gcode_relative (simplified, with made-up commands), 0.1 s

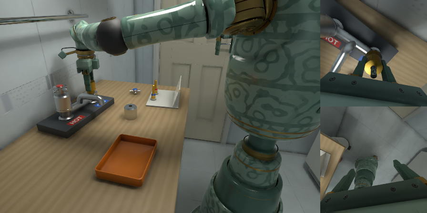R 415 -231 204, 0 0 -100, 0 -100 0, 110. L 528 480 104, 0 0 -100, 85 -53 0, 40. Base. Camera -266 698 409, 72 -53 -45, -58 -81 3

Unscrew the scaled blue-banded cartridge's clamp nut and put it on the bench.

T2 G91 G1 X-0.4 Y0.7 Z0.1 A0.0 B0.0 C12.0 S1.2
